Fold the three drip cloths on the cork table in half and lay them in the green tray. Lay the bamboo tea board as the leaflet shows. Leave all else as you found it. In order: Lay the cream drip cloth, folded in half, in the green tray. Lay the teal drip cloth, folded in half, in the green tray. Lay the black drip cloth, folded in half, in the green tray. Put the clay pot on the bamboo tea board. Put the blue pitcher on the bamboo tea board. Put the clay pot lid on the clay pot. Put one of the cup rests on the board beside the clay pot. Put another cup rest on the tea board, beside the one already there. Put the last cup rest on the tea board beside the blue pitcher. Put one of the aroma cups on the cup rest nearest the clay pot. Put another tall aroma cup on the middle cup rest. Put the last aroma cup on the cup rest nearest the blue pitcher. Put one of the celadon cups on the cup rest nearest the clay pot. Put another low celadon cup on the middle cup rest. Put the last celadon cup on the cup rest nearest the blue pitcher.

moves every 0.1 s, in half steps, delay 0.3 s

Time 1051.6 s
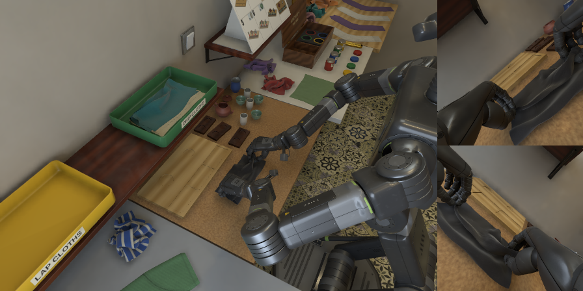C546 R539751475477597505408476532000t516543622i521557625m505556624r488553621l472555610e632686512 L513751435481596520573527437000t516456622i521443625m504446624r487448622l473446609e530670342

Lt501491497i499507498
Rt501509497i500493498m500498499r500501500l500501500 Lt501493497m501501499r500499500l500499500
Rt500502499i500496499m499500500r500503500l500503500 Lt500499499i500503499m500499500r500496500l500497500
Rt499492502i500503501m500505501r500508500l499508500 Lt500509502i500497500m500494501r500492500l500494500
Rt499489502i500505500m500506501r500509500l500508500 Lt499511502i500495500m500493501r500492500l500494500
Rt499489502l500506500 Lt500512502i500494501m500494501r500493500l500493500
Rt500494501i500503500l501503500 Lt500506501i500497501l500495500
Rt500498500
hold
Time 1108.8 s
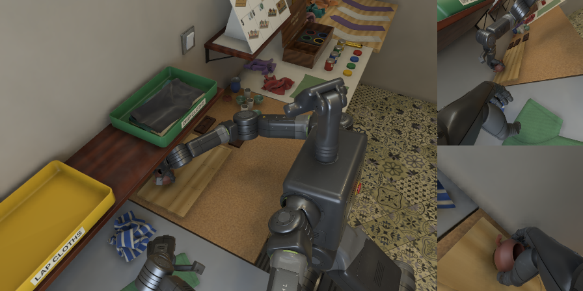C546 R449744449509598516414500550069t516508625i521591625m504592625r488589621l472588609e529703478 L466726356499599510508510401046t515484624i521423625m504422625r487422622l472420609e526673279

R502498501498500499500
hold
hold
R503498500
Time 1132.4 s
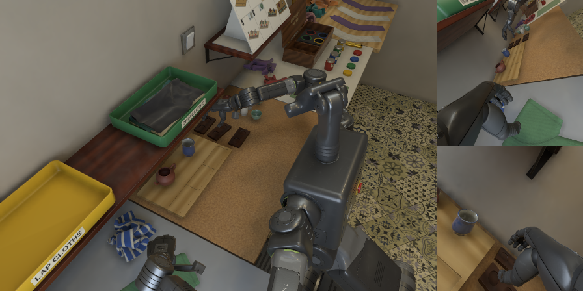C546 R495732517474596509410472534056t515513625i521584625m504585625r488583622l473582611e603695535 L466726356499599510508510401046t515484624i521423625m504422625r487422622l472420609e526673279

R526506569497522500500t500502500i500498500m500499500r500496500l500501499
R524508571497522500500t500507500i500496500m500497500l500497499
R523508572497522500500t500502500i500496500m500495500r500497500l500496499
R520508573497522500500r500498500l500496500
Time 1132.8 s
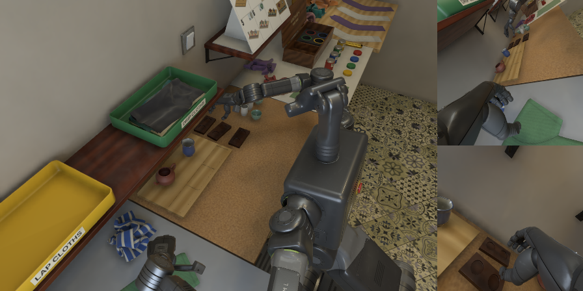C546 R501733531476596511416473547048t515518624i521579626m504581625r488580622l472583610e610694535 L466726356499599510508510401046t515484624i521423625m504422625r487422622l472420609e526673279

R520508570497522500500t500501500m500499500r500497500l500495500
R519508572498522499500t500508499i500496500m500500499
R519510572498520499500t500502500i500497500m500496500r500497500e504494501
R517510570497518500500t500502500i500497500m500497500l500499500
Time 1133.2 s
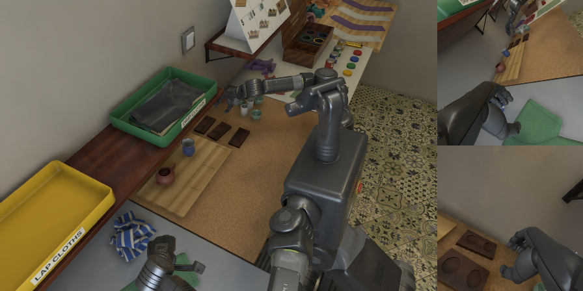C546 R506735544477597512424474559041t515520624i521575626m504577625r488576622l472580609e614694535 L466726356499599510508510401046t515484624i521423625m504422625r487422622l472420609e526673279

R517512570497516500500t500498501m500499501r500498500l500498500
R516512569497514500500t500499500
R513514572497512500500t500504499i500497499m500499499r500498500l500498500
R510516570497512500500t500501500i500498500m500497500
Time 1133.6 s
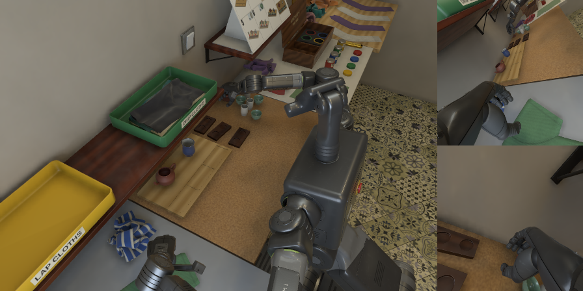C546 R509738559480597514433476570034t515524624i521572626m504574625r488573622l472575609e615693535 L466726356499599510508510401046t515484624i521423625m504422625r487422622l472420609e526674279

R510518570497512500500t500502500m500499500r500498500l500498500
R508518563497512500500t500506499i500497500m500498500
R506514555497510500500t500500501i500499500m500496500
R503510540497508500500t500502500i500498500m500498500
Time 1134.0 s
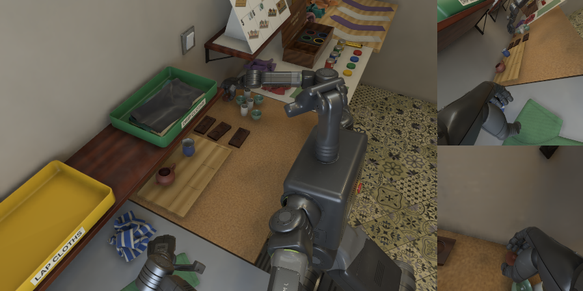C546 R512741573481597513439478576031t515525624i521570625m504573625r488571622l472573609e614694535 L466726356499599510508510401046t515484624i521423625m504422625r487422622l472420609e526674279

R504506528500506500500t500497500i500501500m500498500
R504502515t500498500
hold
hold
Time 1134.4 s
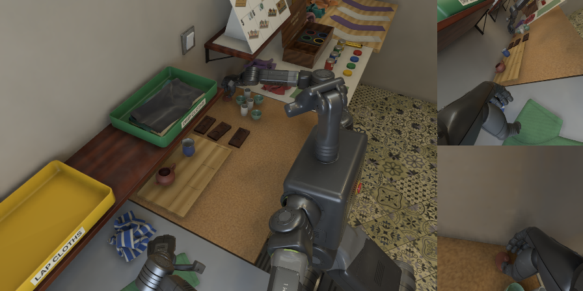C546 R513744584482598512444480581027t515527624i521568625m504570625r488570622l472572609e611695535 L466726356499599510508510401046t515484624i521423625m504422625r487422622l472420609e526674279

hold
hold
hold
R498498499
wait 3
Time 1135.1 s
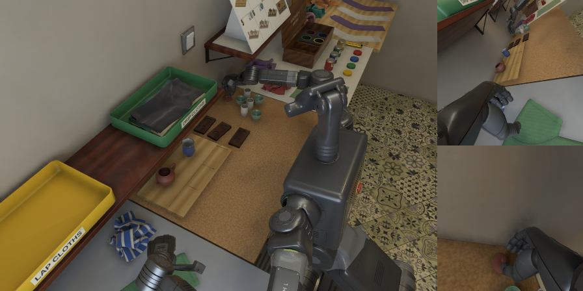C546 R513745586482598513446479581029t515525624i521569625m504569625r488570622l472572609e610696535 L466726356499599510508510401046t515484624i521423625m504422625r487422622l472420609e526674279

R501502498t500501500r500499500l500499500
R501506498i500499500m500498500r500498500l500498500
R501512498t500505499i500498500m500499500
R501514498t500501500m500498500r500498500l500498500
R501516498t500503500m500499500
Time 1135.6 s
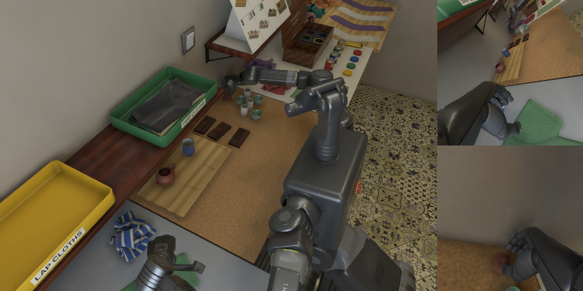C546 R513745586482598513446479581029t515525624i521569625m504569625r488570622l472572609e610696535 L466726356499599510508510401046t515484624i521423625m504422625r487422622l472420609e526674279

R501512498t501507498i500497499m500498499
R500510500t500501500i500499500m500499500
R502506501t500498500
hold
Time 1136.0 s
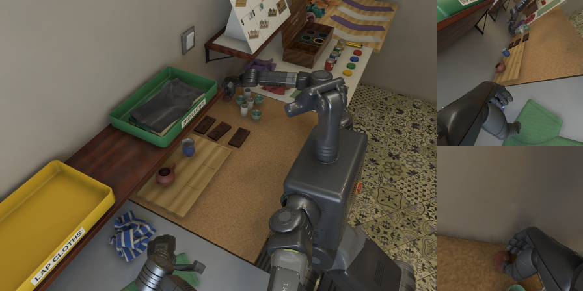C546 R513748585482598513446479581024t515528624i521567625m504567625r488567622l472569609e610697535 L466726356499599510508510401046t515484624i521423625m504422625r487422622l472420609e526674279

hold
R501498498
hold
hold
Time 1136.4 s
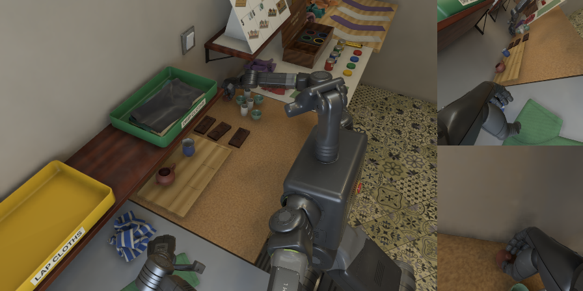C546 R513750585482598512446479581023t515528624i521566625m504566625r488567622l472569609e610697535 L466726356499599510508510401046t515484624i521423625m504422625r487422622l472420609e526674279

Rt500499500r500497500l500497500
Rt500504500i500498500m500499500
Rt500501500m500498500
Rt500501500i500499500m500499500
Rt500505498i500497499m500498499
Rt500501500i500499500m499500500
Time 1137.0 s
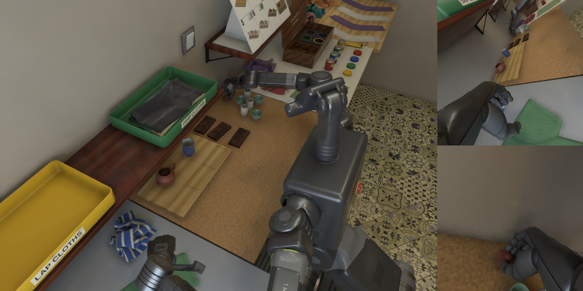C546 R513750585482598513446479581021t515529624i521565625m504566625r488564622l472567609e610697535 L466726356499599510508510401046t515484624i521423625m504422625r487422622l472420609e526674279

Rt500504500i500498500m500499500r500498500l501498500
Rt500500502i500498501m500497501
Rt500501500i500499500m500499500
Rt500499500i500499500m500499500l500499500
Rt500501500r500497500l500497500
Rt500505499i500497499m500498499
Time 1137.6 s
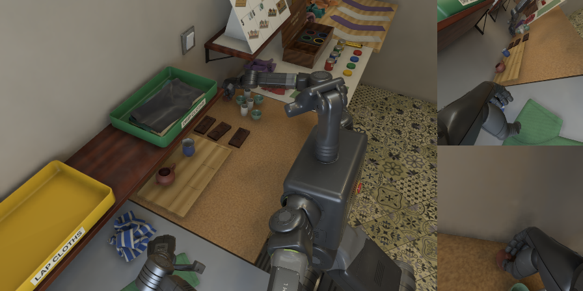C546 R513750585482598513446479581015t515532624i521562625m504563625r488562622l473565609e610697535 L466726356499599510508510401046t515484624i521423625m504422625r487422622l472420609e526674279

Rt500501500i500498500m500498500
Rt500501500i500499500m500500501
Rt500504499i500498500m500499500
Rt501508498i500496499m500498499
Rt501509498i500495499m500497499r500498500l500498500
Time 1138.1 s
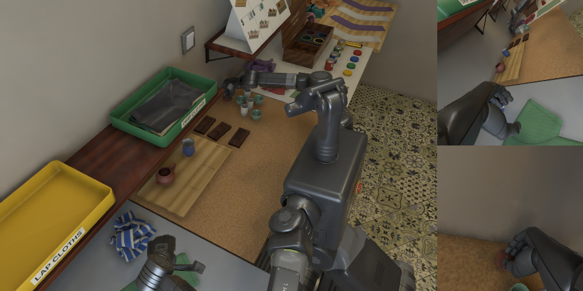C546 R513750585482598513446479581011t515534624i521560625m504562625r488559622l473562609e610697535 L466726356499599510508510401046t515484624i521423625m504422625r487422622l472420609e526674279

Rt500503499i500498499m500499499r500496500l500496500
Rt500503499i500497499m500498499
Rt500504499
hold
Rt500505499i500497499
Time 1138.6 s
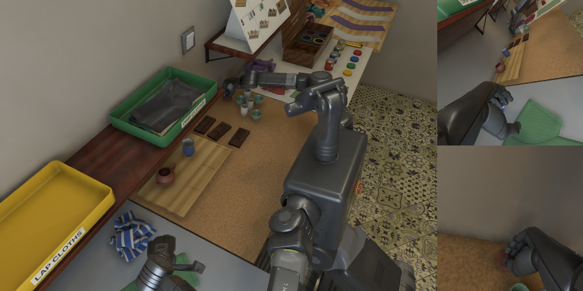C546 R513750585482598513446479581007t516538623i521558625m504561625r488558622l473560609e610697535 L466726356499599510508510401046t515484624i521423625m504422625r487422622l472420609e526674279

Rt500506498i500496499m500497500l500499500
Rr500499500
Rm501496499
Rt501507498i500496499l500499500
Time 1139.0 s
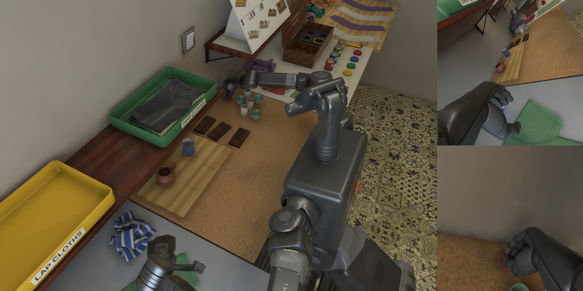C546 R513750585482598513446479581006t515538623i521558625m504561625r488555622l473558609e610697535 L466726356499599510508510401046t515484624i521423625m504422625r487422622l472420609e526674279

Rm501496498
hold
Ri499496499r500499500
Rt500508498m500495499
R501492498t500508497e502490501
R501484498
R500476497t500509497i500495498m500495498
R500474493
R500474487499498502500m500494497l500499500
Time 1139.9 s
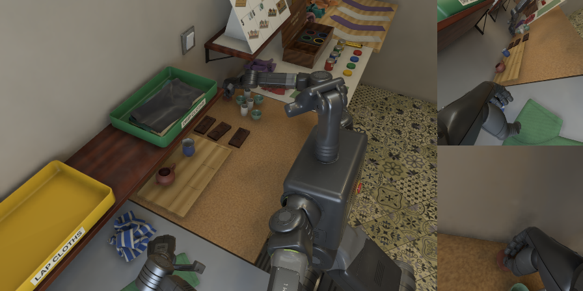C546 R513749585482598513446479581005t516539624i521557625m504560626r488554622l472556609e610697535 L466726356499599510508510401046t515484624i521423625m504422625r487422622l472420609e526674279

R499476482499496502500t500510497
R498482479500496500500
R497488478500496500500
R497492480t500505498i499499500r500499500
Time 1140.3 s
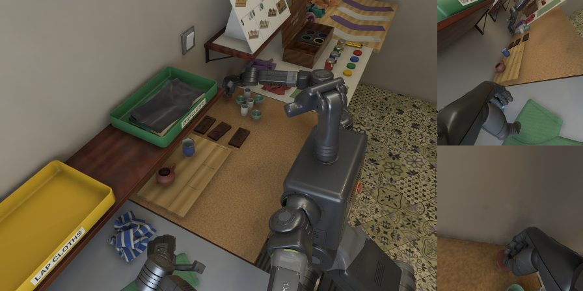C546 R513745584481597512445479581004t516539623i521555624m504560626r488554622l472556609e611695535 L466726356499599510508510401046t515484624i521423625m504422625r487422622l472420609e526674279

R498494483500498500500
hold
R499498494m501495498
Rt500504499i500497499m500501501r500504500l500504500
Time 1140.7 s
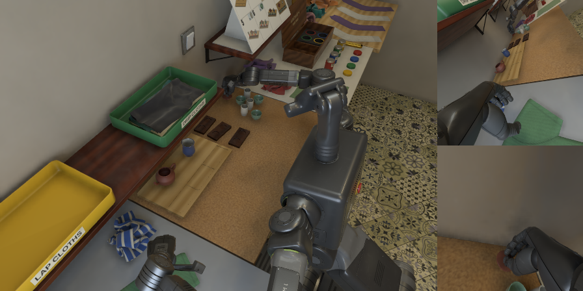C546 R512743580481597512443479580003t516539623i521555624m503560626r488553622l472555609e612695535 L466726356499599510508510401046t515484624i521423625m504422625r487422622l472420609e526674279

Rt499495502i501502501m500502502
Rt500497501i501501500m500503501
Rt500497501
R502500497498500499500t500498500i500501500m500501500r500501500l500501500
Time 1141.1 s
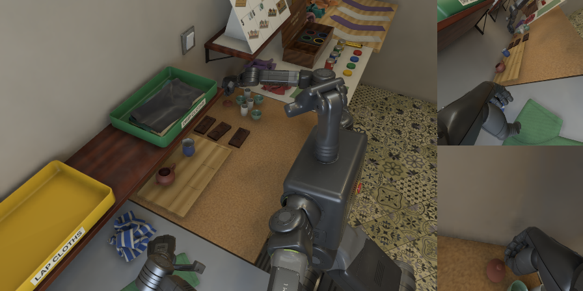C546 R512742579481597512443479580000t516543622i520555624m504555623r488553622l472556609e612694535 L466726356499599510508510401046t515484624i521423625m504422625r487422622l472420609e526674279

R504502495497498498500t500494501i500504501m500503501r500504500l500504500
R503504492498498496500t500493501i500505501r500505500l500504500
R504506491498498496500t500492501i500507501m500505501r500507500l500506500
R504508491496498495500i500505500m500504500
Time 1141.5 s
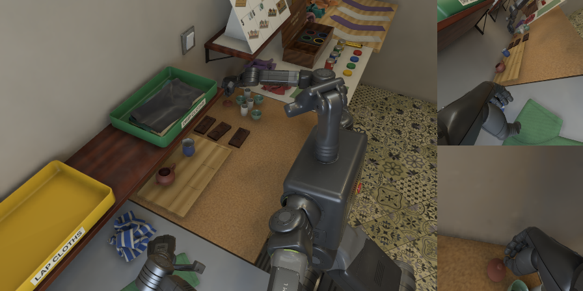C546 R512743578482598511443480580003t515539623i521556625m504558625r488557622l472559609e612694535 L466726356499599510508510401046t515484624i521423625m504422625r487422622l472420609e526674279

R505508494495498496500t500495500i500504500m500504500r500504500l500504500
R504508495495498496500t500496500i500504500m500504500r500503500l500504500
R502510494495498496500r500503500
R501512496t500498500m500502500
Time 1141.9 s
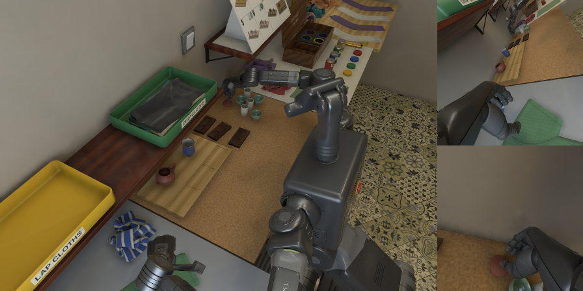C546 R513744577484598509441484579017t515531624i521563626m504563625r488564622l472566609e612695535 L466726356499599510508510401046t515484624i521423625m504422625r487422622l472420609e526674279

R502512497498500496500
R504514498
R501514498497500498500
R501512498
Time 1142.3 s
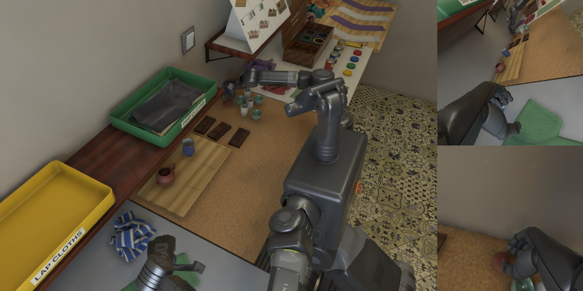C546 R513747576486599506440487579024t515527624i521567626m504566625r488567622l472569609e611695535 L466726356499599510508510401046t515484624i521423625m504422625r487422622l472420609e526674279

R500508500498500499500
R501506498
R500504500
hold
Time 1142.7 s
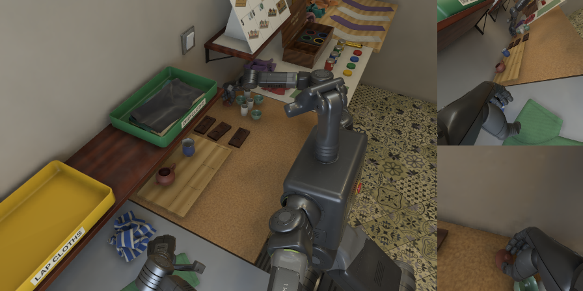C546 R513750575488599504440489579024t515527624i521567626m504567625r488567622l472569609e611696535 L466726356499599510508510401046t515484624i521423625m504422625r487422622l472420609e526674279

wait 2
Rt500502500i500498500m500499500r500497500l500498500
Rt501507499i500496499m500498499
Rt501512497i500493498m500497499
Rt501513497i499493498m500496499
